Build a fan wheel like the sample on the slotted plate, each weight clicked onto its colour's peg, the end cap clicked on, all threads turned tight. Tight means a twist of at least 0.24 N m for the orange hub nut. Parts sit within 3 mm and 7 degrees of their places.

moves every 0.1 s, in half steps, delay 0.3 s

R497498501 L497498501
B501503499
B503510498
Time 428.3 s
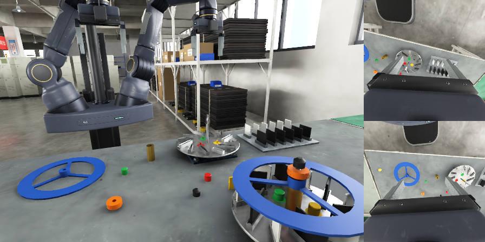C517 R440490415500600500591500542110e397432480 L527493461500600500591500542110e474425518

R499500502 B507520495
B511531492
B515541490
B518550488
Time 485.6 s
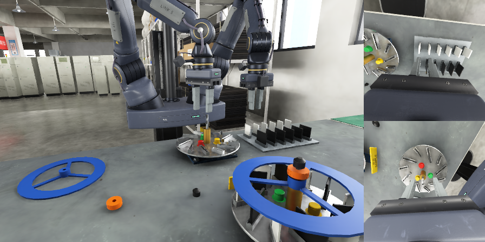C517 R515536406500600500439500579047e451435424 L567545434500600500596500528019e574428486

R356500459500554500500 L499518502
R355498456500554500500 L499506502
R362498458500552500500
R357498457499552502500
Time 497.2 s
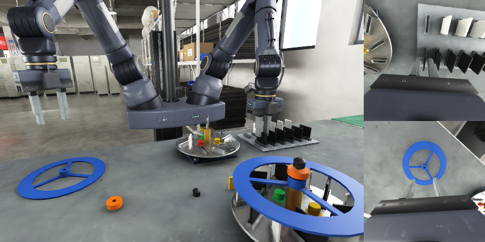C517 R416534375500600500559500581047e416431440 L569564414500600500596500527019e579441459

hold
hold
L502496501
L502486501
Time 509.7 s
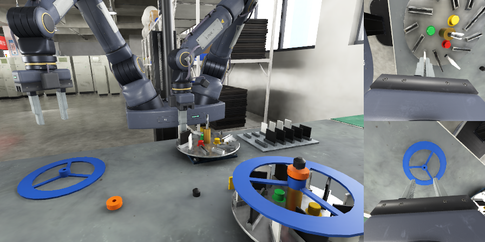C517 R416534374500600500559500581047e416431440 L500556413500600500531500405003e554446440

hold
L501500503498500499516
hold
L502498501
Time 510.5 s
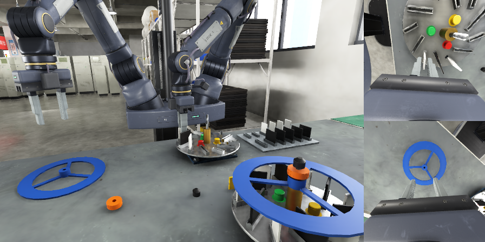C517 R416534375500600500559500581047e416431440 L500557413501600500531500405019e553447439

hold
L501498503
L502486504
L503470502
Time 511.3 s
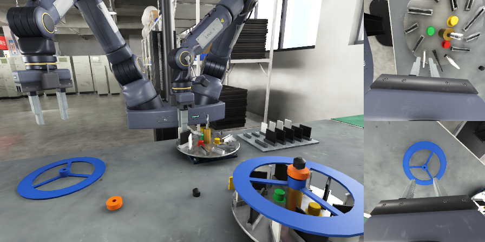C517 R416534374500600500559500581047e416431440 L501552413501600500533500406019e555444442

L636460507502424501500
L646482507500418500500
L645496508500418500500e547486569
L644498507500420500500
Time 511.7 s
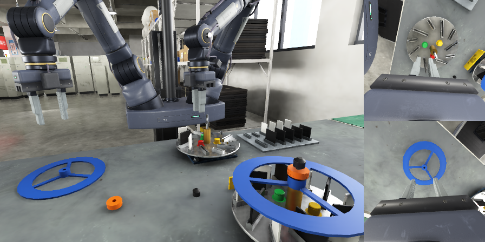C517 R416534375500600500559500581047e416431440 L518538414500600500561499421019e564436456

L648500508500418500500
L645500508500418500500
L635500509501424498500
L622506507501432498500
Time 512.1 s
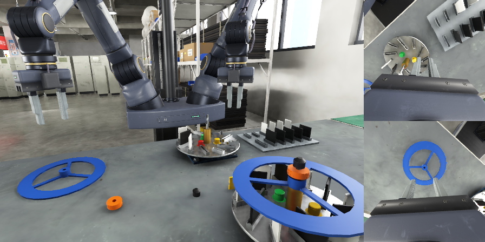C517 R416534375500600500559500581047e416431440 L548537415500600500595500468019e574432471

L589526506498452499500
L551552504498472499500
L519572504
L504580501
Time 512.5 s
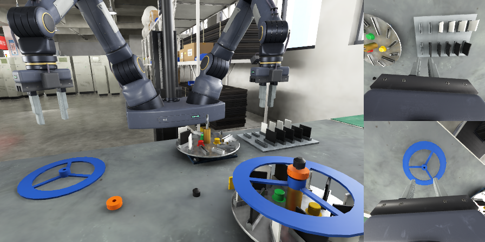C517 R416534375500600500559500581047e416431440 L576539416499600500597501523019e579432479

L499564502500500500500
L499540502
L499516502
hold
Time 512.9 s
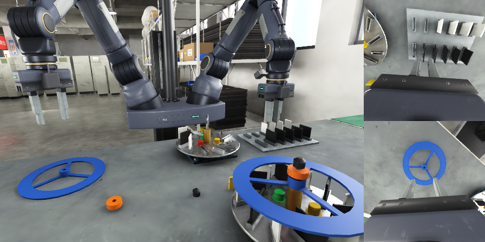C517 R416534374500600500559500581047e416431440 L579554417500600500596500527019e582438470

hold
hold
hold
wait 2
L499500502
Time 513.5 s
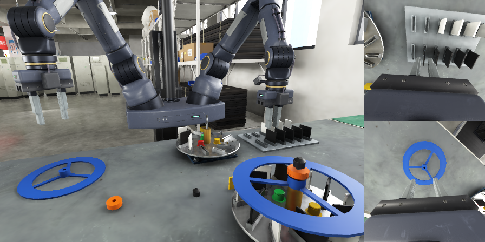C517 R416534375500600500559500581047e416431440 L578556417500600500596500527019e582438468

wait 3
L499506502
L499516502
L499528502
L499532502
L499528502
L501518503498500499481
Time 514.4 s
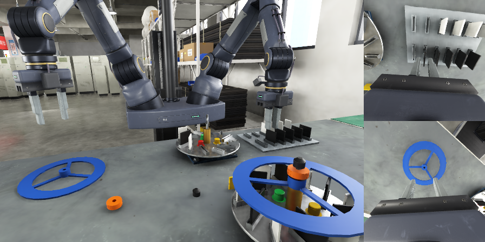C517 R416534375500600500559500581047e416431440 L578559416500600500596500527019e583440466

L501508503
hold
hold
hold
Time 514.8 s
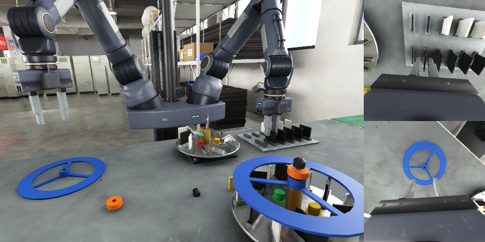C517 R416534375500600500559500581047e416431440 L578564417500600500596500527019e583442463

hold
hold
L499486502
L499468502
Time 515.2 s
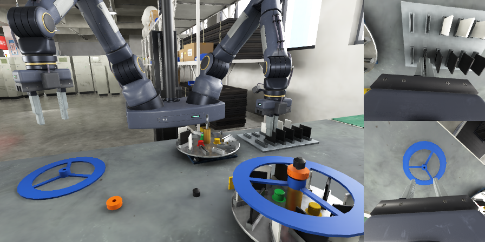C517 R416534375500600500559500581047e416431440 L578564417500600500596500527003e583442463

L497446501
L491436499
L471450489
L444474478502498501500
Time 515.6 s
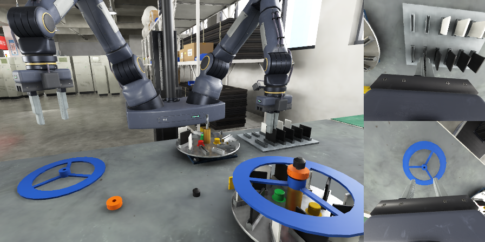C517 R416534375500600500559500581047e416431440 L578560417500600499596500527003e583440465

L408492461e475506458
L384498449500498500500e465512442
L368500445
L363500444500498500500
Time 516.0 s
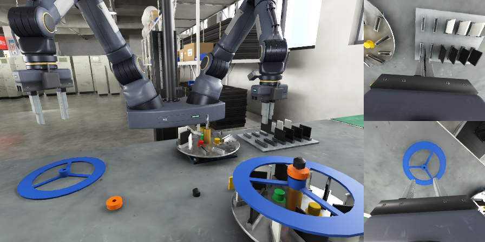C517 R416534375500600500559500581047e416431440 L568551412500600500596500528003e578437466

L366500444
L369498446499498502500
L376498448
L388498454497498501500
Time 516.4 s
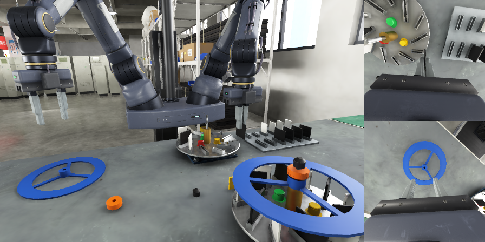C517 R416534375500600500559500581047e416431440 L544552402501600500596499529003e570439455

L424500469
L458498483
L487498494
L497500501
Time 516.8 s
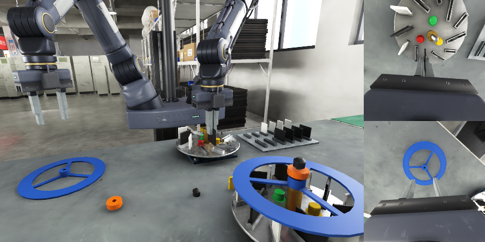C517 R416534374500600500559500581047e416431440 L519552391500600500595500530003e555444443

L501506503
L502510504
L503508502
hold
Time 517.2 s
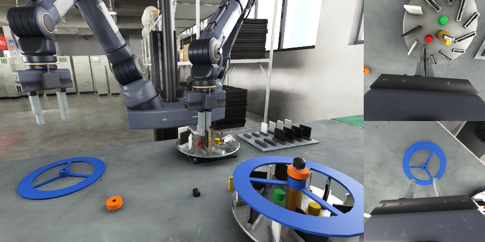C517 R416534375500600500559500581047e416431440 L516552390500600499595500530003e551445441

L502500501
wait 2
L501500503
L498504503
L498508503
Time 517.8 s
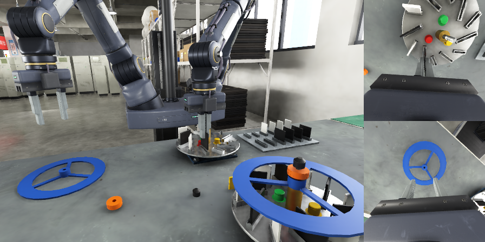C517 R416534375500600500559500581047e416431440 L516553389500600499595500530003e551446440

L501510503
L502510504
L502512504
L501512503
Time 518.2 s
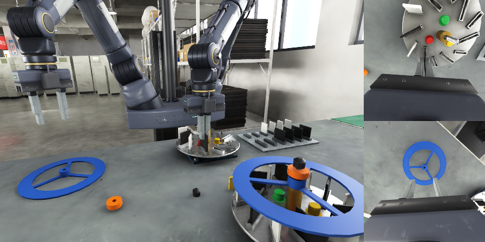C517 R416534375500600500559500581047e416431440 L516555390500600499595500530003e551446439

L502510501
hold
hold
L501500503500500500516
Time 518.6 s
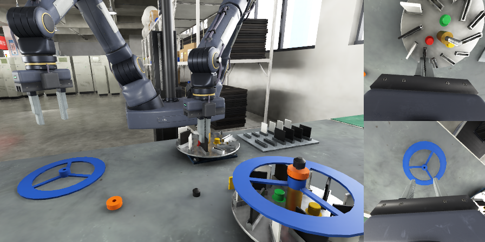C517 R416534375500600500559500581047e416431440 L516557390500600499595500530003e550447439

hold
hold
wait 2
L502498501
hold
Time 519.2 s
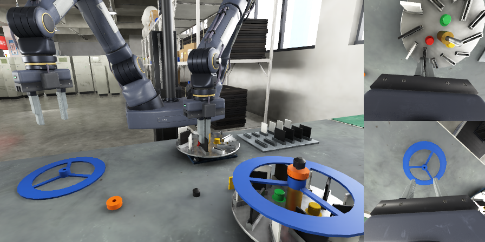C517 R416534374500600500559500581047e416431440 L516558390500600500595500530018e550447438

hold
L501496503
L501486503
L501472503
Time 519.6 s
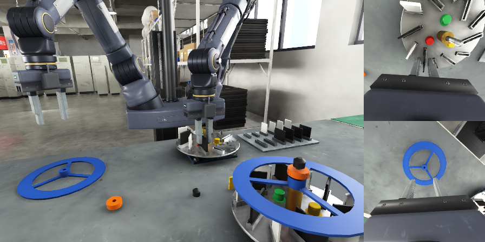C517 R416534375500600500559500581047e416431440 L516558390500600500595500530019e550447438

L505462503e515488513
L511458505
L534470514
L559486527
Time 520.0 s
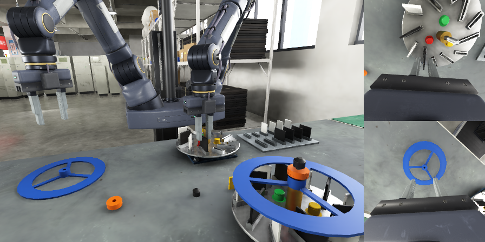C517 R416534375500600500559500581047e416431440 L515554390500600499595500530019e551446439

L592498539
L615498548500502500500
L628498554
L629500556
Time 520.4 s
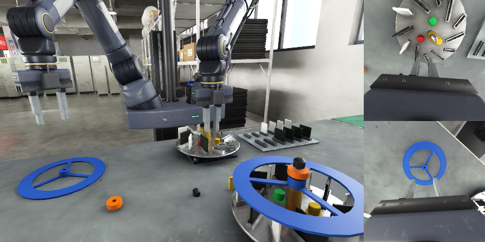C517 R416534374500600500559500581047e416431440 L527549394500600499595500530019e559441447

L629500556503502499500
L631500554
L631498554500502500500
L629498556
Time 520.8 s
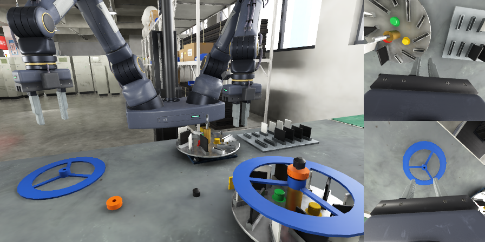C517 R416534375500600500559500581047e416431440 L549549404500600499596500529019e569438456

L617498549
L596500540
L564500527501502498500
L535502517
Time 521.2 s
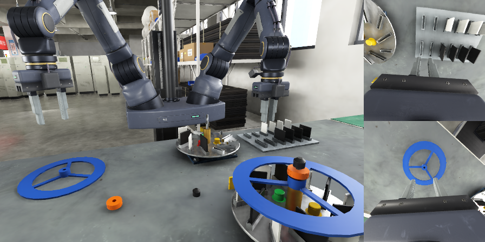C517 R416534375500600500559500581047e416431440 L578549416500600500596501528019e581436472

L513514506
L503528502
L499532502e515518481
L499528502e513516485
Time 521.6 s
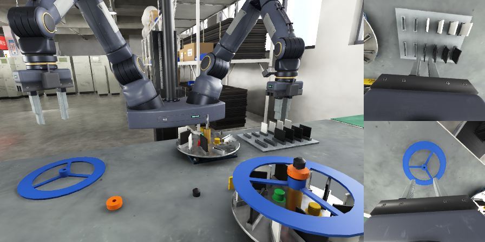C517 R416534375500600500559500581047e416431440 L587550419500600500596500527019e583436475

L499516502
hold
hold
hold
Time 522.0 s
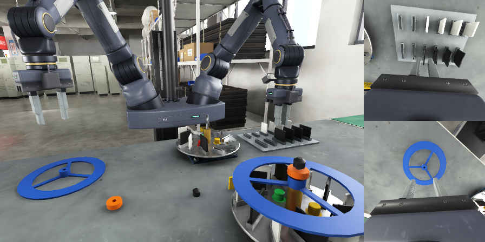C517 R416534375500600500559500581047e416431440 L588556419500600500596500527019e585439472

L499508502
L499518502
L499528502
L501532503
L501528503
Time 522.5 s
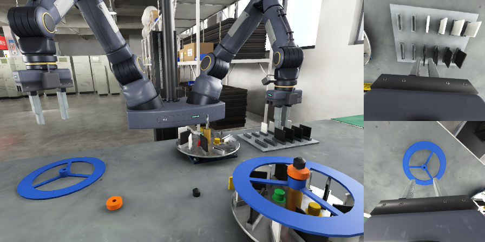C517 R416534375500600500559500581047e416431440 L587558419500600500596500527019e586440470

L501518503500500500481
L499508502
hold
hold
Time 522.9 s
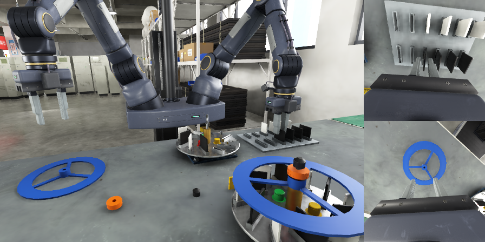C517 R416534375500600500559500581047e416431440 L587563419500600500596500527019e587442467

hold
hold
L500496500
L500486500
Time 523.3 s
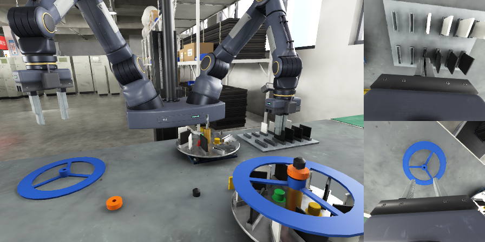C517 R416534375500600500559500581047e416431440 L587564419500600500596500527003e587443466

L499470502
L498448503
L493434503500496500500
L472448502500488500500
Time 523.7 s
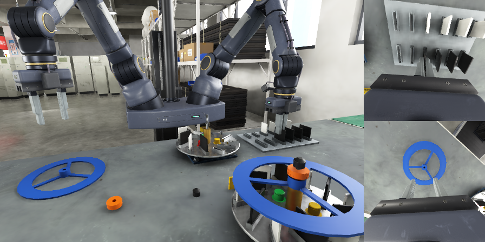C517 R416534375500600500559500581047e416431440 L587562419500600500596500527003e587442467

L442474503500478500500
L404492504500464500500
L376498504500452500500
L362498506500446500500
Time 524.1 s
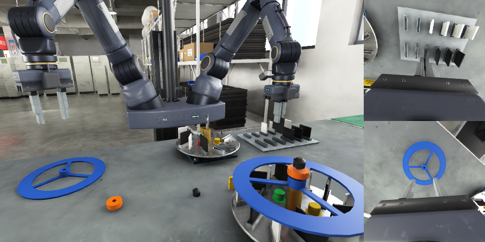C517 R416534375500600500559500581047e416431440 L584552419500600500595500532003e583437473

L355500506499444502500
L357498506499444502500
L357500506499444502500
L355500506499442502500
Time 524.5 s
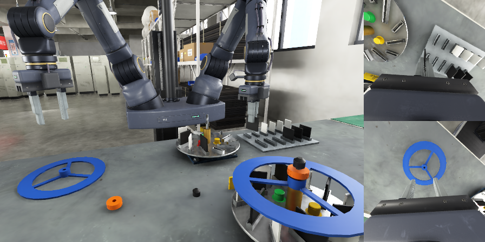C517 R416534375500600500559500581047e416431440 L555551420501600500576500566003e570432467

L359500507499444502500e415498465
L369498506502448501500
L385498505502454501500
L423498502499468502500
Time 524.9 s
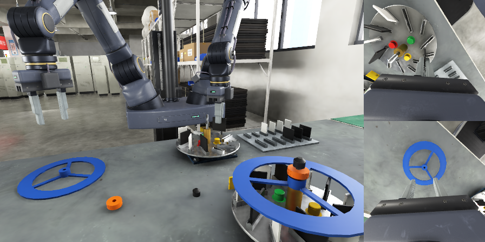C517 R416534375500600500559500581047e416431440 L525552421501600500545500590003e553431460

L457498502499482502500
hold
L496500502
L502506501
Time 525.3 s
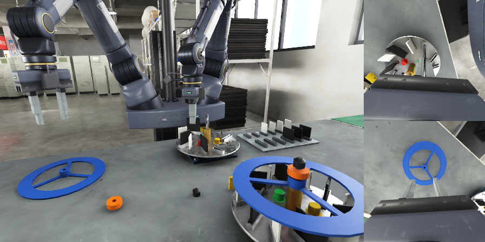C517 R416534375500600500559500581047e416431440 L508552421500600500522500598003e540431457

L502512501
hold
hold
hold
